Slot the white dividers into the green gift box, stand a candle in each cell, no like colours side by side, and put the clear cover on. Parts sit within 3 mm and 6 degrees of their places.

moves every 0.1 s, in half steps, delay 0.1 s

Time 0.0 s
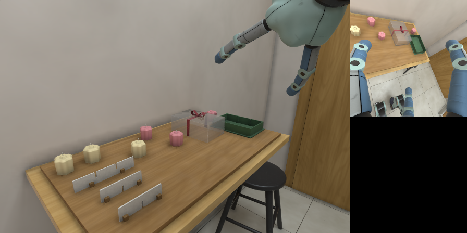C518 R541501348492551585599496511142t500418647i571541647m429541647e609412311

hold
B504502500
B514508500
B528515500
B539521501
B547526501
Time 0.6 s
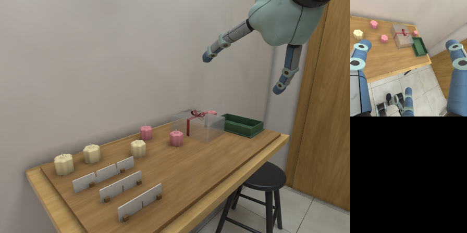C518 R533501351492551586599497512142t500418647i571541647m429541647e603412313

B550527501
B548526500
B541522500
B531517501
B518510501
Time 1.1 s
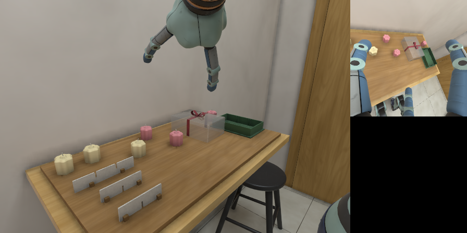C518 R505502361492551585599496512142t500418647i571541647m429541647e575412323

hold
hold
hold
hold
hold
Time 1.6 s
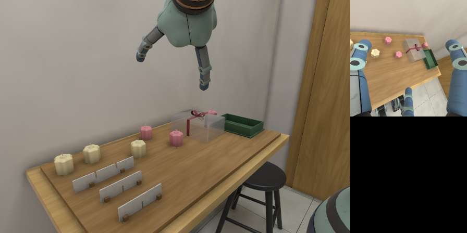C518 R503501362492551585599496512142t500418647i571541647m429541647e570412325

hold
hold
hold
hold
R497502501497504501500t500509500i492495500m508495500
R496506500494510504500t500512500i490494500m510494500
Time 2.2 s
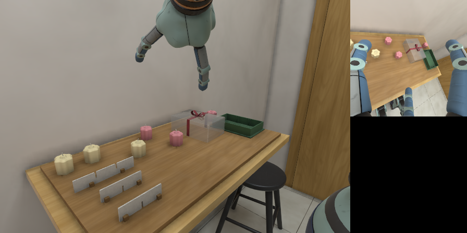C518 R503501362492551585599496512142t500418647i571541647m429541647e570412325

R489512499490518507500t500511500i491495500m509495500
R483516499485528509500t500508499i491495499m509495499
R478522501481538513500t500506500i491495500m509495500
R474526503476548518500t500505500i491495500m509495500
R472526503474554519500t500506500i490494500m510494500
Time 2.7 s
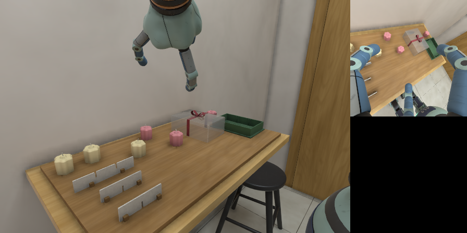C518 R500505362506561579599504490113t500434647i555532647m445532647e562414324

R471528502476558520500t500507500i490494500m510494500
R470528504478558519500t500508500i490494500m510494500
R472526504480560519500t500508500i490494500m510494500
R474526503483562518500t500508500i490494500m510494500
R474526503484562517500t500508500i489494500m511494500
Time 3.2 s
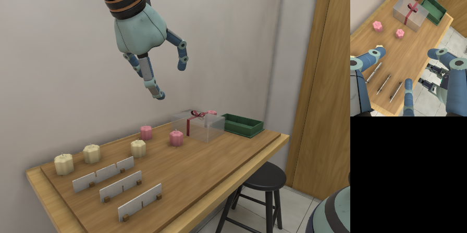C518 R493513362530579553577513438083t500445647i541523647m459523647e547418326

R472526503484564517500t500509500i489494500m511494500
R474526503486564516500t500512500i489494500m511494500
R476526504489564515500t500512500i489494500m511494500
R476526504490564513500t500512500i489494500m511494500
R476526504489566510500t500513500i490494500m510494500
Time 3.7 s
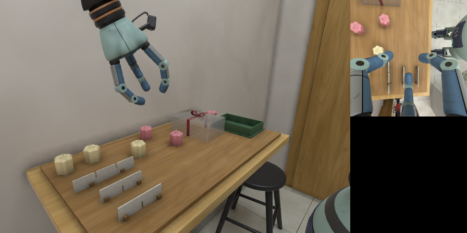C518 R486520361539590519526510404048t500461647i525514647m475514647e536425333

R476526504489566510500t500513500i495497500m505497500
R476526504491566509500t500513499i496498499m504498499
R477526503492566507500t500503498i494496497m506496497
R479528503493564506500t500511495i483490491m517490491
R479528503493566506500t500503499i496498498m504498498
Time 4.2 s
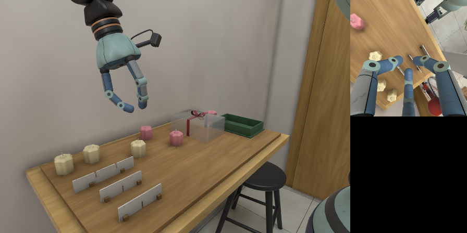C518 R479528361532594487463500407020t500479646i514508646m486508646e530431341

R479528502491566505500t500511497i490494494m510494494
R479530502492566503500t500498503i508505504m492505504
R479532502490566502500t500501500i499500500m501500500
R479534502490566502500t500496503i508505504m492505504
R479534502491566500500
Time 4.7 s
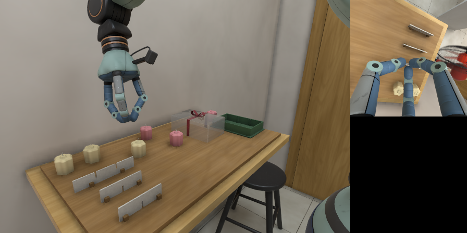C518 R472536361514593465415492447008t500485645i509505644m491505644e529435348

R479534502489566499500
R479536502489568499500
R481538502490566498500
R480540500488566497500
R480542500487566499500
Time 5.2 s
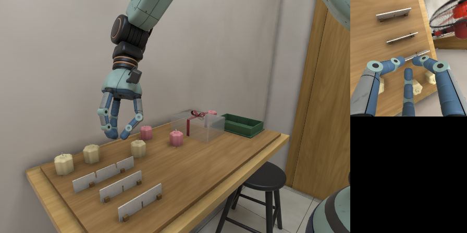C518 R466546361488588455401491509018t500483647i515508646m485508646e529437353

R482540501487562499500
R483540499488558497500
R487534499490546498500
R489526499492536498500
R493518501494526499500
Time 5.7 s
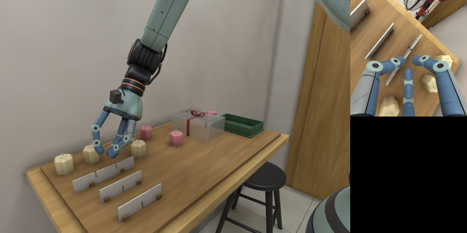C518 R460556361466584458421498561018t500483647i515508646m485508646e528440355

R496510500497516501500
R498504499
hold
R500500500500500500500
hold
R499502497
R501514489
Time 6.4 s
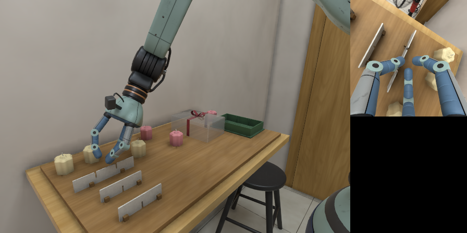C518 R459559361460583460430500571018t500483647i515508646m485508646e528440356

R501528483502498501500
R502534486
R502534492501500503500
R501522498
R500508500500500500500
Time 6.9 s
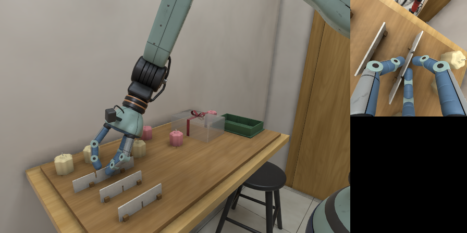C518 R459566358459582461429499571018t500483647i515508646m485508646e525444357

hold
hold
Rt500505500i496498500m504498500
R500498500
Rt500505500i496498500m504498500
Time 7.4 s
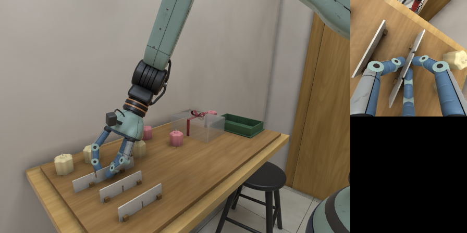C518 R459567358459582461429499571014t500486647i513507647m487507647e524444357

Rt500505500i496498500m504498500
Rt500505500i496498500m504498500
Rt500501500i495497500m505498500
Ri495497499m500500499
Ri494496499m499500499
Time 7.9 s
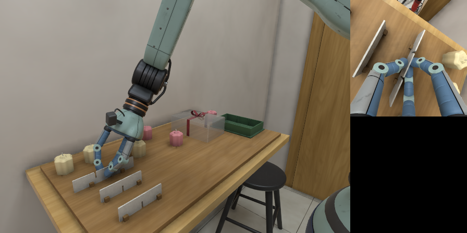C518 R459567358459582461429499571005t500489648i509505648m491506647e525444357

Rt500507497i495497497m505496497
Rt500512494i492494494m511493494
R500498500t500514493i489492491m515491492
R500488500m513492492
R505474504500502500500i489491492m511492493
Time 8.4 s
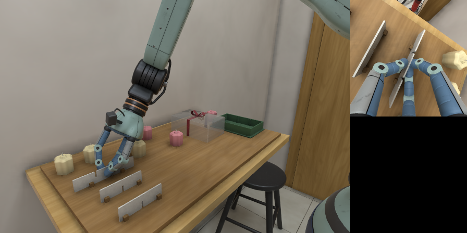C518 R459566358459582461429499571000t500491647i506505646m494505646e525444357

R521456516500510500500
R540444532500518500500m511491493
R567454551499528502500
R590468568499538502500
R599476577497542501500
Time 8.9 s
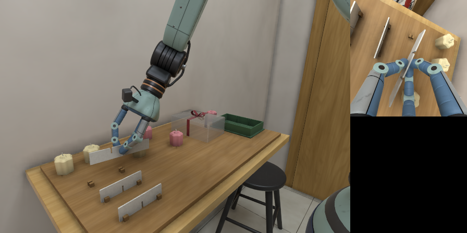C518 R470555367452582468443498582000t500491647i506504646m494505646e535435355

R601480577497544501500
R603480578500544500500i490490492m510490492
R601480577500544500500
R601480577500544500500
R601480577500544500500
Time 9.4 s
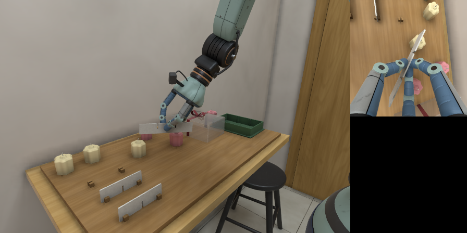C518 R498549389442581490481499598000t500491647i506504646m494504646e552426355

R599482577500544500500
R599482577500544500500
R600480579500544500500
R602480580500544500500
R600480579502544501500i491490493
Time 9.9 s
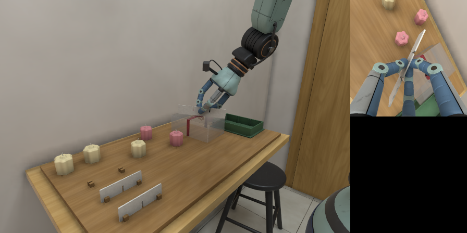C518 R525543411441580514522500598000t500491647i506504646m494504646e564422354

R600480579502546501500
R600480579500546500500
R598484578500544500500
R592500573502542501500
R580522565502536501500m509490493
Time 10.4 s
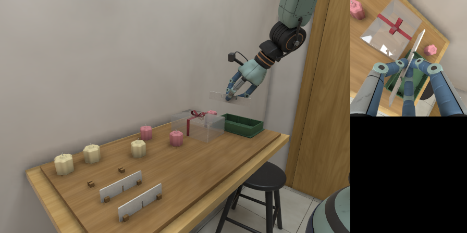C518 R553538432450579537559500580000t500491647i506504646m494504646e572422356

R551552541500524500500
R520572518
R505560504501504498500
R500538500
R498518499
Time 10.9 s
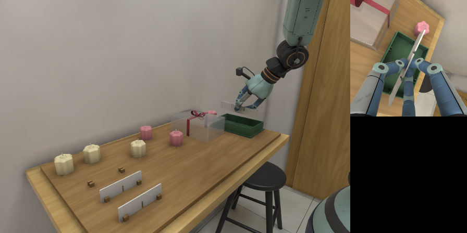C518 R562551440456579544571500570000t500491647i506504646m494504646e576429368

R498510499
R500504500i492490493m508489493
hold
hold
hold
R503512503497498503500
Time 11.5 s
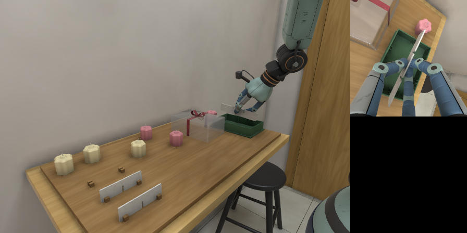C518 R562553440456579544571500570000t500491647i506504646m494504646e576431370

R506522507494494504500
R506520507
R503514503i493490493
R500508500
R501506498
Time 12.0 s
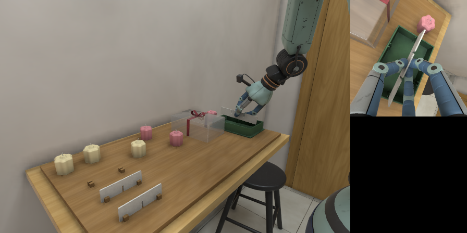C518 R563557441454579540569503572000t500491647i506504646m494504646e578434374

R503504497
R504502495
R502504496497500497500
R500506500494500495500
R498510504494500495500
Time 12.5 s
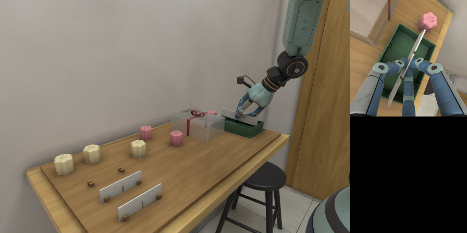C518 R563559440455580540569503572000t500491647i507504646m494504646e578434375

R498512504495500496500
R497514501497500497500
R498518499t501513493i493490495m507489494
R500520500
R500520500
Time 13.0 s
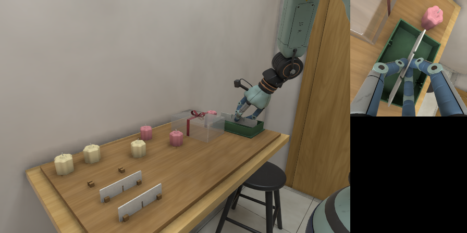C518 R563562441458583537569503572000t500491647i507504646m494504646e577436377

R500516500
R501510498
hold
R500502500
hold
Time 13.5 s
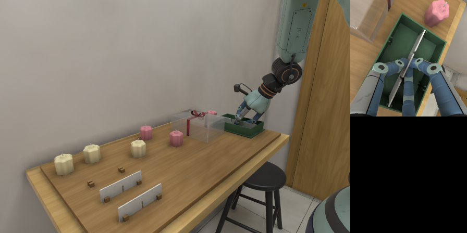C518 R563566441458583537569503572000t500490647i506503646m494504646e578439379

hold
Rt501510495i494493496m506493496
Rt500504499i498497499m502497499
Rt500499500i501500500m499500500
Rt500497500i503501500m497501500
Rt500495499i505502499m495502499
Ri506503500m496502500
Rt500498499m496502501
Ri502501500
R500498500t500501500
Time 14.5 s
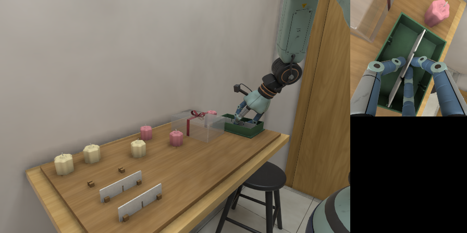C518 R563566441458583537569503572012t500485647i512507647m489506646e577439379

R500492500
R500484500
R500476500
R500470500
R500470500
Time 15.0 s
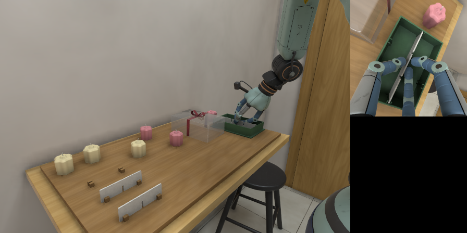C518 R563563441458583537569503572012t500486647i513507646m488507647e577437377

R498468499
R489452491499496497500
R475442478498488495500
R451454453497474492500
R429476430495464487500
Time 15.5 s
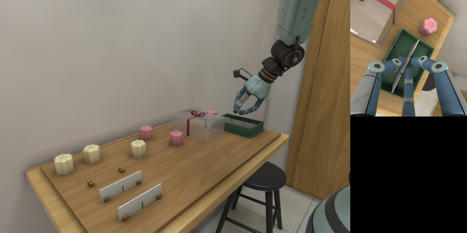C518 R561551438458584535566502575012t500486647i513507646m488507647e575429368

R415494417494458484500
R410502412494454484500
R409504410494454484500
R408504409492454483500
R408504409492454483500
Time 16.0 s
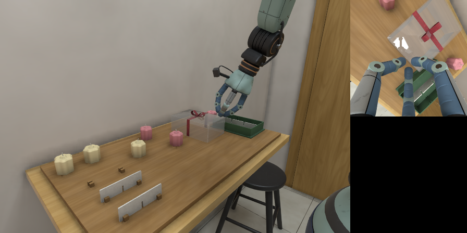C518 R539549416461591516533498594013t500486647i513507646m488507647e566423355

R408506409494452484500
R409504410497454483500
R409504410500454485500
R406504408505454485500
R408504409507456485500
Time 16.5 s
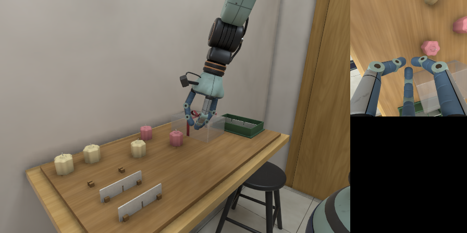C518 R514550390474597499490499599013t500486647i513507646m488507647e556421347

R408504407507454485500
R408506407505454485500
R410506408507454485500
R409508410507454485500
R422514420506462487500
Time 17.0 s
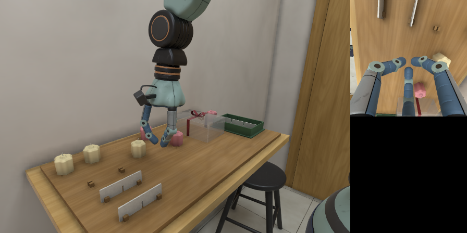C518 R489552365490600499449496586013t500486647i513507646m488507647e544423340

R439520437504470491500
R465524462503480495500
R484526482
R495516496
R500504500
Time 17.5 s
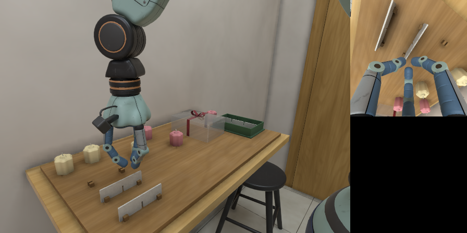C518 R475557350499600502430498571013t500486647i513507646m488507647e531429337

hold
hold
R500514500500498500500t500497500i502502500m498501500
R503530499
R503536499t500498500m498501500
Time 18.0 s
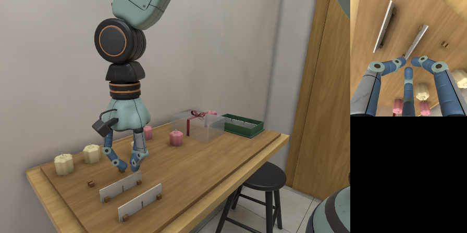C518 R475559350498600501429498571014t500485647i513507646m487507647e530430337

R500532500
R500518500
R500506500
hold
hold
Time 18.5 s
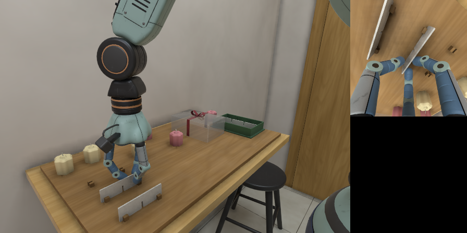C518 R476565350499600501429498570018t500483647i515509646m485508647e526433338

Rt500505500i496498500m504498500
hold
Rt500505500i496497500m505497500
Rt500505500i496497500m505497500
Rt500505500i496497500m505497500
Rt500501500i496497500m501499500
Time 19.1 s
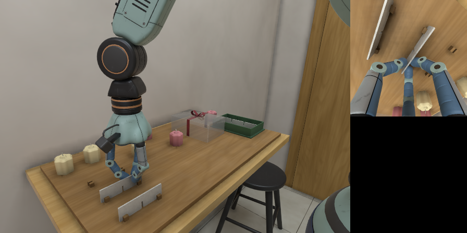C518 R476565350499600501429498570007t500489647i510506647m490506647e526433338

Ri495497499
R500500500t500502499m502498499
Rt500508497i495497497m508495496
Rt500511495i490494493m513492493
R500498500t500513493i487491490m515491490
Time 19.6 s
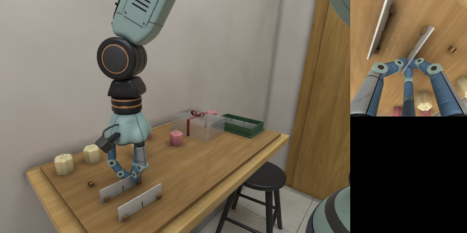C518 R476565350499600501429498570002t500490647i507505647m492505647e526433338

R500486500m513491491
R503472503
R511452514
R525438531497500501500i488491492
R548448558
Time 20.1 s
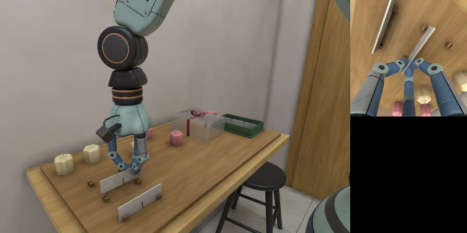C518 R477559352498600501429498570000t500491647i506505646m494504646e530430338

R571466581
R580476594499500502500
R585482598
R586484599498500499500
R586484599498500499500
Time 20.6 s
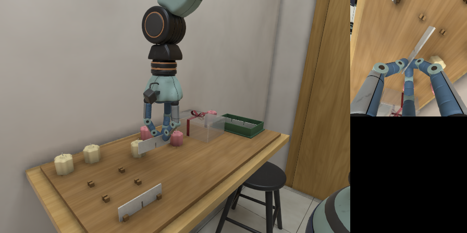C518 R495549373496600500429498570000t500491647i506505646m494505646e546423342

R587484602
R586484601500500500500
R586484601499500502500
R586486601
R587486602500500500500
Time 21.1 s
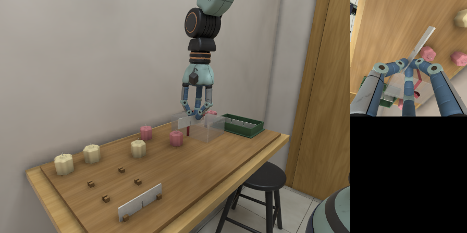C518 R519544400495600497429498570000t500491647i506505646m494505646e554423349

R587486602
R586486601500500500500
R587486602
R586486599500500500500
R585488598500500500500
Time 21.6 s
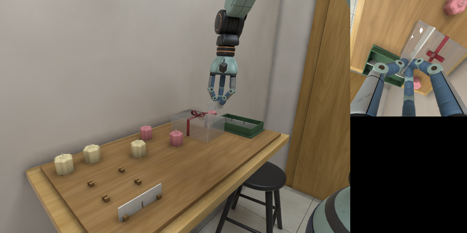C518 R542540428494600496429498570000t500491647i506505646m494505646e561427362

R581504592500500500500
R571524581500500500500
R545552551500500500500i489490492
R519572522
R505562504i488492492m513491491
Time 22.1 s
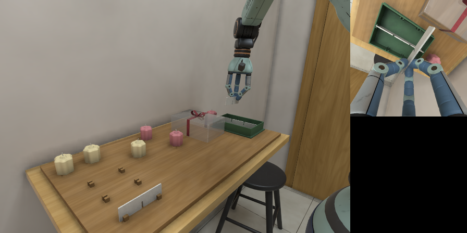C518 R562544450493600495429499570000t500491647i506504646m494504646e568439379

R498538499
R498518499
R500508500
hold
hold
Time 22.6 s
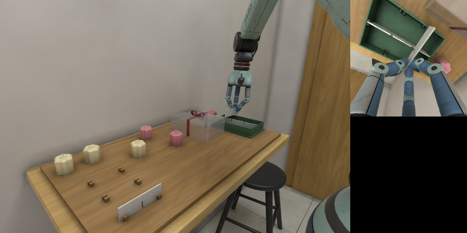C518 R562554451493600495429498570000t500491647i506505646m494504646e568443383

hold
R498506499495500496500
R497510501493500492500
R497512501494500493500
R498512499
